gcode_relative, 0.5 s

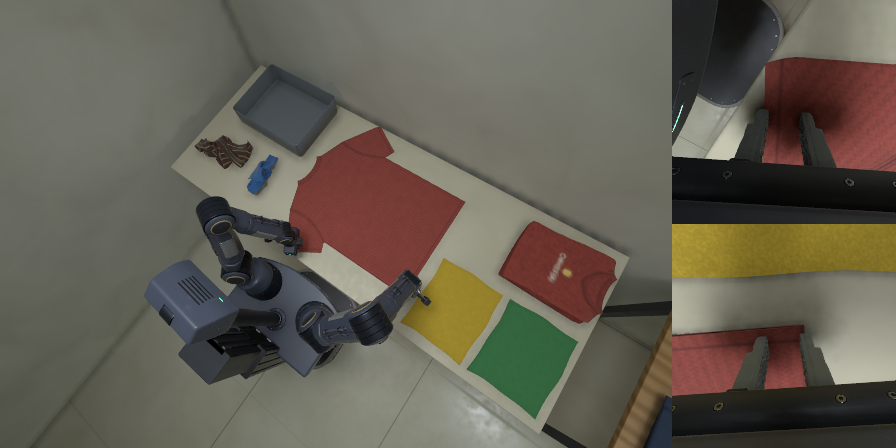R 372 -359 19, 0 0 -100, -100 0 0, 30. L 264 121 18, -1 0 -100, 86 52 -1, 30. Base. Camera 198 -352 1341, 18 28 -94, 58 -80 -13

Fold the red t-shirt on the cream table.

T1 G91 G1 X0.3 Y0.4 Z-1.4
T2 G91 G1 X0.1 Y-0.6 Z-3.4
